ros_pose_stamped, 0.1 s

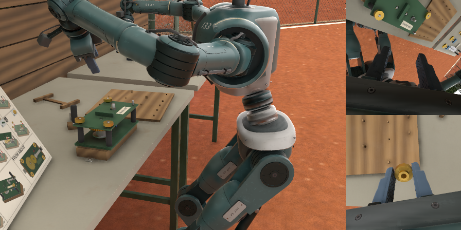R 475 -487 189, 6 52 -85, 100 4 9, 28. L 415 227 308, -11 -63 -77, 22 -77 60, 45. Base. Camera 143 1269 559, 6 -93 -35, -100 -7 2
right_pose: {position: {x: 0.4751, y: -0.4875, z: 0.1888}, orientation: {x: -0.659, y: -0.701, z: -0.218, w: 0.164}}
right_gripper: {position: 0.0282}
left_pose: {position: {x: 0.4150, y: 0.2266, z: 0.3080}, orientation: {x: 0.936, y: 0.087, z: -0.092, w: 0.329}}
left_gripper: {position: 0.0450}
base: {forward: 0.0000, left: 0.0000, turn_left: 0.000}

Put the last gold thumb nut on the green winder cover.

right_pose: {position: {x: 0.4717, y: -0.4683, z: 0.1965}, orientation: {x: -0.661, y: -0.690, z: -0.226, w: 0.188}}
right_gripper: {position: 0.0193}
left_pose: {position: {x: 0.4157, y: 0.2067, z: 0.3067}, orientation: {x: 0.905, y: 0.106, z: -0.105, w: 0.399}}
base: {forward: 0.0001, left: 0.0001, turn_left: 0.000}
